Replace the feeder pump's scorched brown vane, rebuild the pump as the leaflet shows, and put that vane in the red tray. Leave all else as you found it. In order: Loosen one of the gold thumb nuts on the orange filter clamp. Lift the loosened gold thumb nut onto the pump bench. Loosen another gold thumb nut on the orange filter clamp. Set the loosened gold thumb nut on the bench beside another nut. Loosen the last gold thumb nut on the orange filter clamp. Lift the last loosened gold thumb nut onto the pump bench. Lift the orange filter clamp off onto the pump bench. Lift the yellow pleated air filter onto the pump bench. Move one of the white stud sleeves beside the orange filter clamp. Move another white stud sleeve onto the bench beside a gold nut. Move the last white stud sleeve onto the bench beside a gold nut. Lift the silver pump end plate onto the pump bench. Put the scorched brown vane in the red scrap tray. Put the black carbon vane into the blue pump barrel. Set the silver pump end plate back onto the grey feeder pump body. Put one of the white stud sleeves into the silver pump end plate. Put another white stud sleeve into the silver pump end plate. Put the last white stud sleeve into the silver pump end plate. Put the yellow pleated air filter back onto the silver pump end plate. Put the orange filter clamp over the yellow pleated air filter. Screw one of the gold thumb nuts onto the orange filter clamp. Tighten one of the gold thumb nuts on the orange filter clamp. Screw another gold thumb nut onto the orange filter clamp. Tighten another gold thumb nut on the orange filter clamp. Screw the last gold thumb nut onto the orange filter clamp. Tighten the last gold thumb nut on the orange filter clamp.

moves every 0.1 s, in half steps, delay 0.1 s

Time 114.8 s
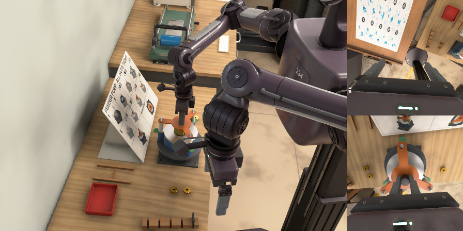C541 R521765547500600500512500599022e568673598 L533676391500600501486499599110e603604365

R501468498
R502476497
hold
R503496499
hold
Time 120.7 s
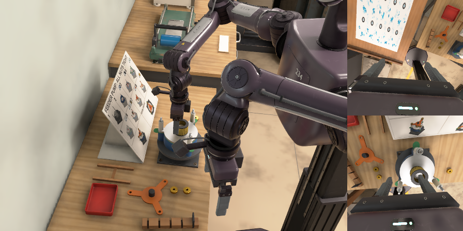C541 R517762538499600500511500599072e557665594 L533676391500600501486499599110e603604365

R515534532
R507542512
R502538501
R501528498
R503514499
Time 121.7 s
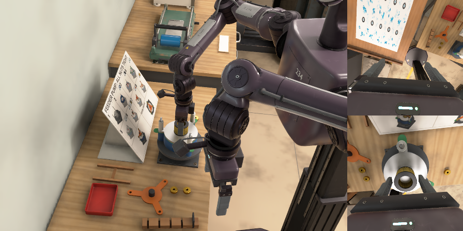C541 R521773547500600500512500599072e562667596 L533676391500600501486499599110e603604365

R501500498500500500496
hold
R503498499500500500496
hold
hold
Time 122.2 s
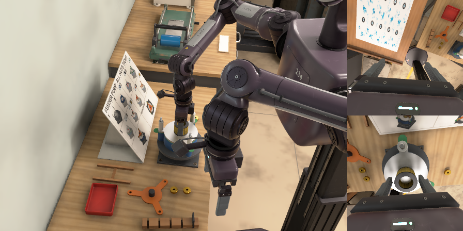C541 R521773546500600500511500599072e561667596 L533676391500600501486499599110e603604365

R502498501500500500496
hold
R503498499500500500496
hold
R503500499500500500496
hold
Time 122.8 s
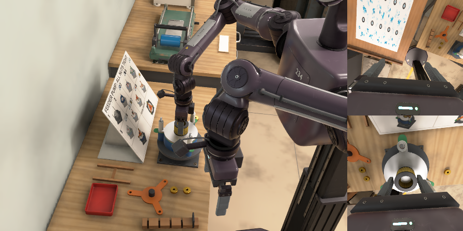C541 R521773546500600500511500599064e561667596 L533676391500600501486499599110e603604365

R503498499500500500496
hold
R501498498499500502496
hold
R503498499500500500496
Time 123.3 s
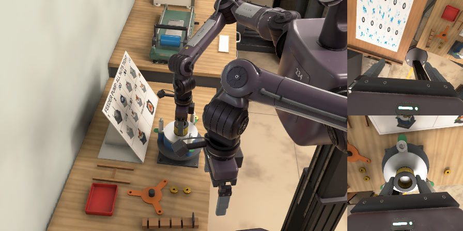C541 R521773547500600500512500599057e562667597 L533676391500600501486499599110e603604365

R501490498500500500505
R501478498
R503460499
R503440499500498500500
R503440499
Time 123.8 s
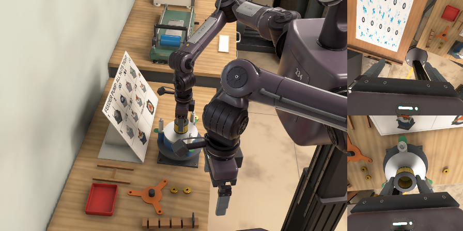C541 R521769547500600500511500599057e563665598 L533676391500600501486499599110e603604365

R503456499
R503474499
hold
hold
hold
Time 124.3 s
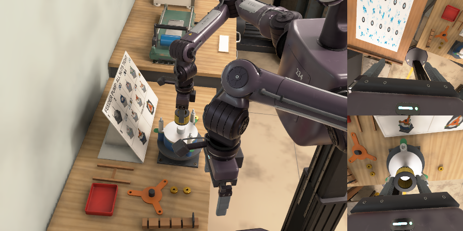C541 R521758546500600500511500599057e565662599 L533676391500600501486499599110e603604365

hold
R503498499
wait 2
R501482506
R501470513
R499474531
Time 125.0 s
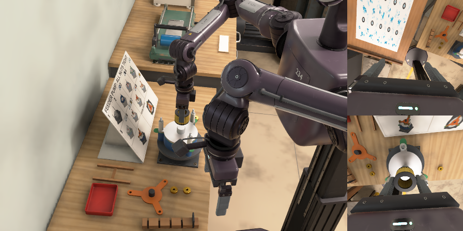C541 R521757547500600500511500599057e565661599 L533676391500600501486499599110e603604365

R497488551
R496512572
R495536583
R496552586
R495560580
